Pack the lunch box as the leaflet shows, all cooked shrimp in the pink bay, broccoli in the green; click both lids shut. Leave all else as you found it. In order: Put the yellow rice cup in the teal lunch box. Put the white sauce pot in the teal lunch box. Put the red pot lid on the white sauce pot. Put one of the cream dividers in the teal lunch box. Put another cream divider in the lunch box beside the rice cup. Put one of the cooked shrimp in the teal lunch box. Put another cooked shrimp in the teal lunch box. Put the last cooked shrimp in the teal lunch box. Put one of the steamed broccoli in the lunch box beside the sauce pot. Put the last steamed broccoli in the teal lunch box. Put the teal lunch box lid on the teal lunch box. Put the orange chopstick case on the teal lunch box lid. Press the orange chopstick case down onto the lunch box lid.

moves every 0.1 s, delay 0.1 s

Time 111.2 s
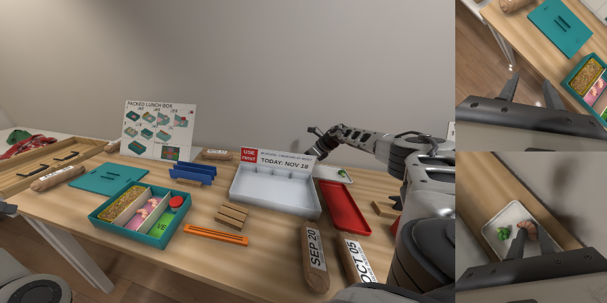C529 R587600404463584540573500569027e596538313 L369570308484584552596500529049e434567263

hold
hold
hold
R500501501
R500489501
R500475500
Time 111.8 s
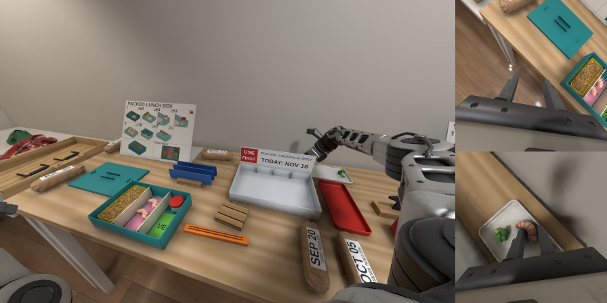C529 R587601404463584540573500569027e595539313 L369570308484584552596500529049e434567263

R506467493
R512469487
R515476485
R512482487
R507490492
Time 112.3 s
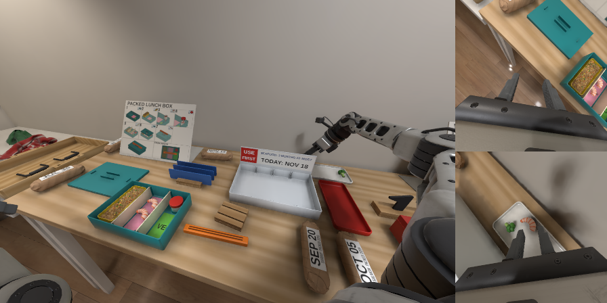C529 R592586399463584540573500569027e601534307 L369570308484584552596500529049e434567263

R502497497
hold
hold
hold
R495493503500500500513
R490489505
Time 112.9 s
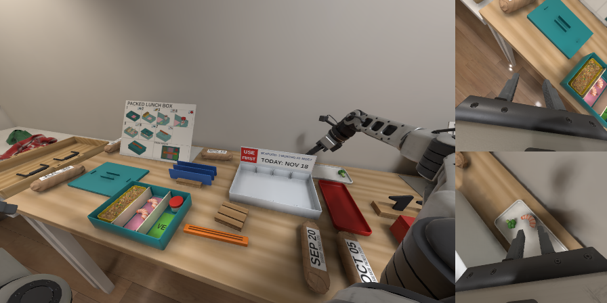C529 R593585398463584540573500569027e603534305 L369570308484584552596500529049e434567263

R491497504
R497508501
R501509500
R501504500
hold
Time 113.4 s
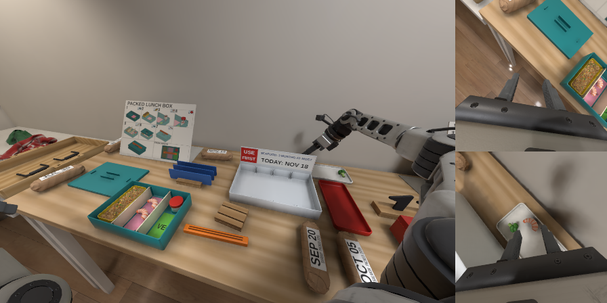C529 R590585399463584540573500569040e602534306 L369570308484584552596500529049e434567263

hold
hold
R498510504500500501497
R496521507500500501496
R495526508
R496524507500500500497
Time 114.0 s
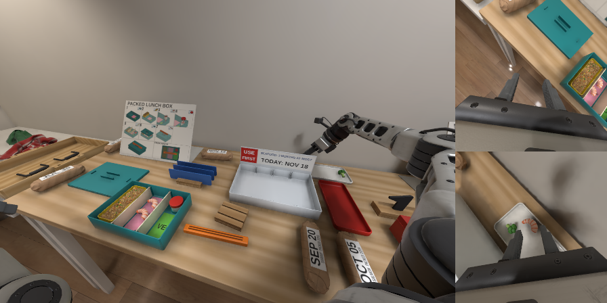C529 R589589401462584540573500569036e601535308 L369570308484584552596500529049e434567263

R496522506
R496521506500500499497
R497516504
R498511502500500500497
R499506501
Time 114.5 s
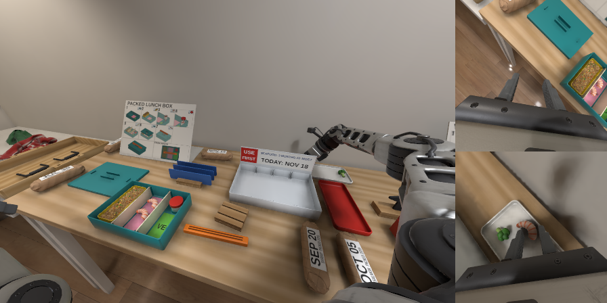C529 R587600404463584539573500569030e596539313 L369570308484584552596500529049e434567263

hold
hold
hold
R499501500
R499489500
R500476499
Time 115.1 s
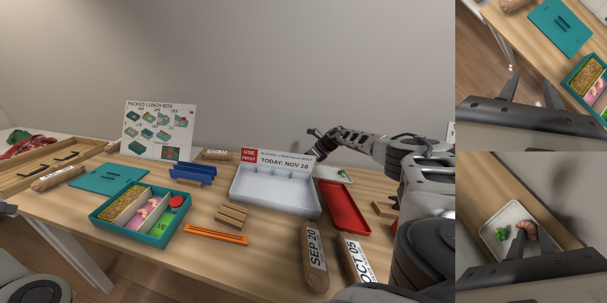C529 R587601404463584540573500569027e595539313 L369570308484584552596500529049e434567263

R506468493
R512469488
R514475486
R512482487
R508491492
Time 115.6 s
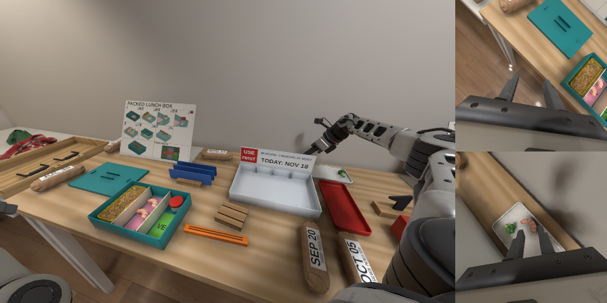C529 R591587400463584539573500569027e601535307 L369570308484584552596500529049e434567263

R503497497
hold
hold
hold
R495494503500500500513
R491489505
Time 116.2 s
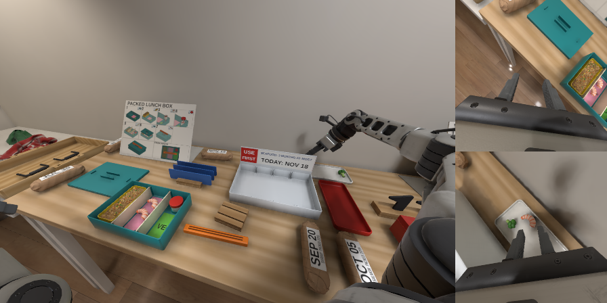C529 R593585398462584539573500569027e603534305 L369570308484584552596500529049e434567263

R493497504
R498508502
R500510500
R500504500
hold
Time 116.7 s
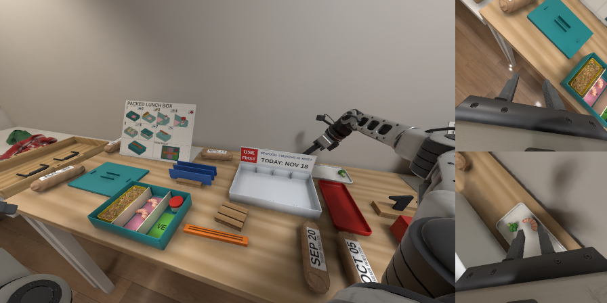C529 R591585400462584539573500569036e602534306 L369570308484584552596500529049e434567263

hold
hold
R497510503500500500497
R495521507500500500496
R494526508
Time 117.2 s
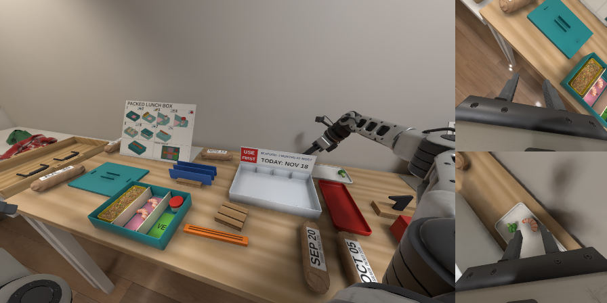C529 R590588400462584539572500569036e602535307 L369570308484584552596500529049e434567263

R495524507501500500497
R496522506
R496520505500500500497
R497516504e491502509
R498512503500500500497
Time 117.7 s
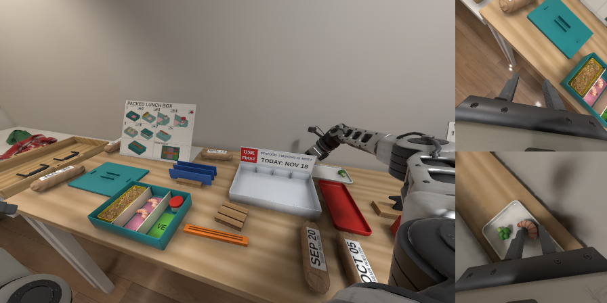C529 R588599404462584540572500569030e597538312 L369570308484584552596500529049e434567263

hold
R499504500
hold
hold
R499503500499500500497
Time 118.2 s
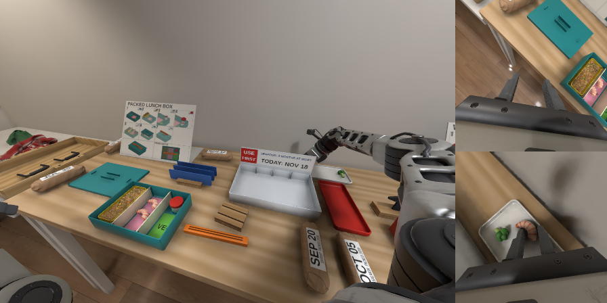C529 R587602405462583540573500569027e595539314 L369570308484584552596500529049e434567263

hold
R500501500500500500497
hold
R500500500500500500497
hold
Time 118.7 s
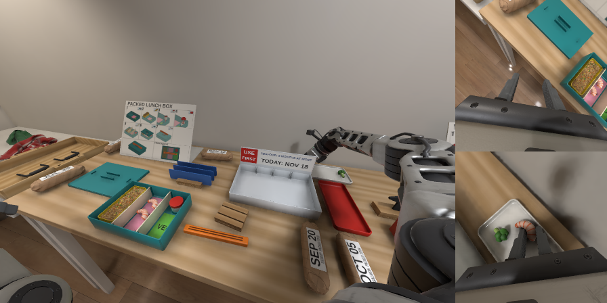C529 R587602404463584540573500569018e595539313 L369570308484584552596500529049e434567263

R500500500500500500497
hold
R500500500500500500497
hold
hold
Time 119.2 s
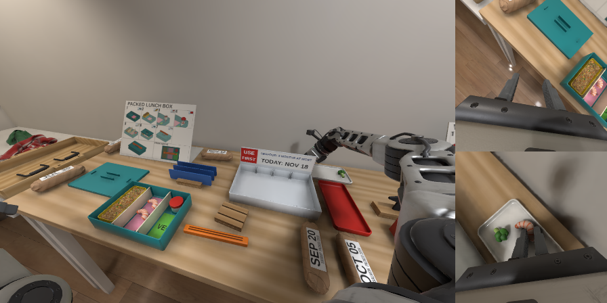C529 R587602404463584540573500569013e595539313 L369570308484584552596500529049e434567263

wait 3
R500480500
R499460500500499500500
R498449499500498500500
R495450497499496500500
R490451495500493500500
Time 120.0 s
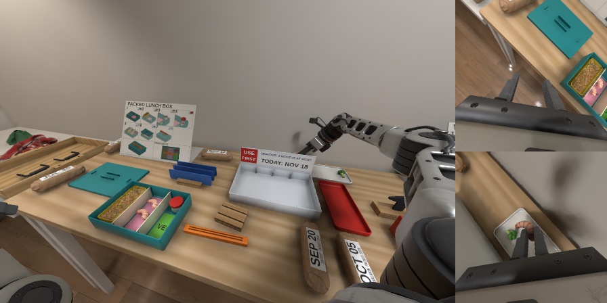C529 R586586404462584539571500570013e598535312 L369570308484584552596500529049e434567263

R484453491500491500500
R477461485500492500500
R468472480500494500500
R461482474500495500500
R456487471500495500500
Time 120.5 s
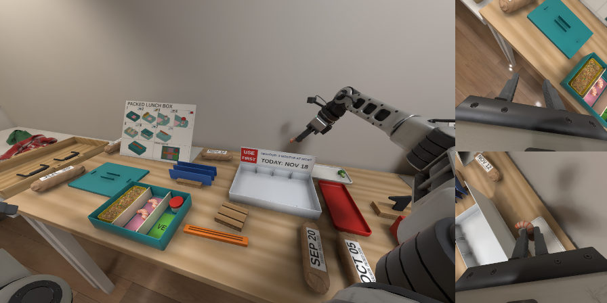C529 R574566397457584534562499579013e601532308 L369570308484584552596500529049e434567263

R454489470500495501500
R453490469499496501500
R454490469499496501500
R454490469500496500500
R454490469500495500500
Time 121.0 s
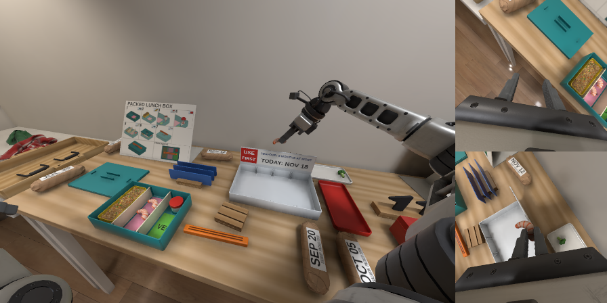C529 R550560381455584531555499583013e606532302 L369570308484584552596500529049e434567263

R454490469499495500500
R454490469499496501500
R455490470500496501500
R454490470500495500500
R454491470499496500500
